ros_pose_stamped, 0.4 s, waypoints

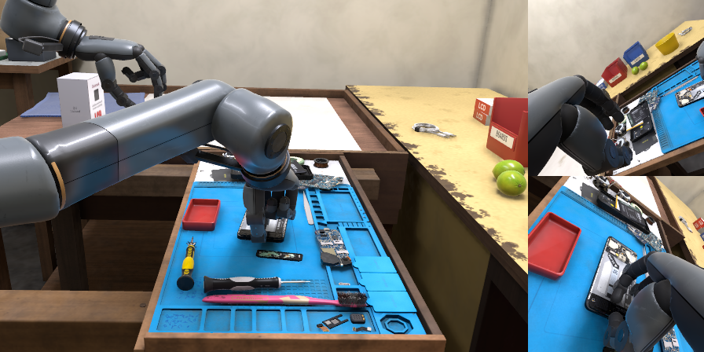R 727 -149 7, 1 0 -100, 66 75 1, 4, tips 17 30 108, 25 58 110, 6 45 63, -14 43 57. L 609 125 164, 42 -9 -91, -88 20 -43, 33, tips 16 -22 123, 26 -72 125, 6 -72 125, -13 -40 66. Camera 451 -746 353, 39 85 -36, 91 -40 3
right_pose: {position: {x: 0.7266, y: -0.1493, z: 0.0072}, orientation: {x: 0.354, y: 0.935, z: 0.003, w: 0.003}}
right_gripper: {position: 0.0045}
right_thumb: {thumb_x: 0.0170, thumb_y: 0.0303, thumb_z: 0.1077}
right_index: {index_x: 0.0249, index_y: 0.0577, index_z: 0.1095}
right_middle: {middle_x: 0.0056, middle_y: 0.0449, middle_z: 0.0630}
right_ring: {ring_x: -0.0136, ring_y: 0.0429, ring_z: 0.0566}
left_pose: {position: {x: 0.6095, y: 0.1255, z: 0.1641}, orientation: {x: -0.610, y: 0.762, z: -0.170, w: 0.137}}
left_gripper: {position: 0.0333}
left_thumb: {thumb_x: 0.0163, thumb_y: -0.0220, thumb_z: 0.1232}
left_index: {index_x: 0.0258, index_y: -0.0719, index_z: 0.1248}
left_middle: {middle_x: 0.0056, middle_y: -0.0718, middle_z: 0.1246}
left_ring: {ring_x: -0.0131, ring_y: -0.0403, ring_z: 0.0665}

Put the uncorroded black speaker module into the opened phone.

right_pose: {position: {x: 0.7266, y: -0.1494, z: 0.0070}, orientation: {x: 0.354, y: 0.935, z: 0.003, w: 0.003}}
right_gripper: {position: 0.0067}
right_thumb: {thumb_x: 0.0171, thumb_y: 0.0293, thumb_z: 0.1077}
right_index: {index_x: 0.0249, index_y: 0.0602, index_z: 0.1095}
right_middle: {middle_x: 0.0056, middle_y: 0.0444, middle_z: 0.0637}
right_ring: {ring_x: -0.0135, ring_y: 0.0430, ring_z: 0.0566}
left_pose: {position: {x: 0.6098, y: 0.1254, z: 0.1639}, orientation: {x: -0.611, y: 0.762, z: -0.170, w: 0.136}}
left_gripper: {position: 0.0336}
left_thumb: {thumb_x: 0.0164, thumb_y: -0.0217, thumb_z: 0.1232}
left_index: {index_x: 0.0255, index_y: -0.0720, index_z: 0.1248}
left_middle: {middle_x: 0.0056, middle_y: -0.0710, middle_z: 0.1246}
left_ring: {ring_x: -0.0133, ring_y: -0.0403, ring_z: 0.0666}
